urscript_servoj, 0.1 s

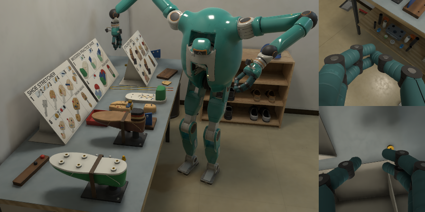R joints 47 135 -91 99 131 -53 126, 127 -671 165, 1 1 -100, -97 -26 -1, 31, tips 0 -25 146, 12 23 147, -12 24 147. L joints 82 108 -93 121 -81 17 -93, 469 355 219, 67 -37 -64, -49 -87 0, 0, tips 0 6 145, 12 -3 146, -12 -3 146. Torso joints 488. Base. Camera 1766 738 834, -74 -47 -48, -53 85 0
servoj([0.8280, 2.3552, -1.5850, 1.7332, 2.2794, -0.9223, 2.1958]) # right
rq_move(193) # right
set_thumb([0.000, -0.025, 0.146]) # right
set_index([0.012, 0.023, 0.147]) # right
set_middle([-0.012, 0.024, 0.147]) # right
servoj([1.4346, 1.8851, -1.6193, 2.1149, -1.4121, 0.2926, -1.6161]) # left
rq_move(255) # left
set_thumb([0.000, 0.006, 0.145]) # left
set_index([0.012, -0.003, 0.146]) # left
set_middle([-0.012, -0.003, 0.146]) # left
set_torso([0.488])
set_base([0.000, 0.000, 0.0000])

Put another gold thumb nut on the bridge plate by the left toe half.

servoj([0.8573, 2.3748, -1.7211, 1.7782, 2.2904, -0.8192, 2.2156]) # right
servoj([1.4386, 1.8913, -1.6159, 2.1187, -1.4104, 0.2947, -1.6170]) # left
set_thumb([0.000, 0.003, 0.144]) # left
set_index([0.012, -0.001, 0.145]) # left
set_middle([-0.012, -0.001, 0.145]) # left
set_torso([0.487])
set_base([0.000, 0.000, 0.0003])
